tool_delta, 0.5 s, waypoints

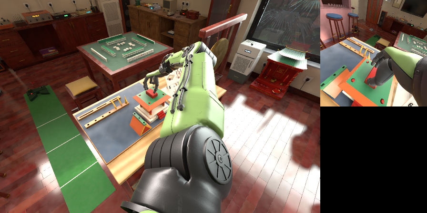R -59 538 660, -18 95 -27, -81 1 59, 44, tips 15 17 124, 24 76 125, 6 76 125, -10 40 66. Base. Head -70 46. Camera 740, 0 72 69, 100 0 0

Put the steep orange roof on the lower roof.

R552489527506483430487t500507500i500494500m500494500r500500500 E500500
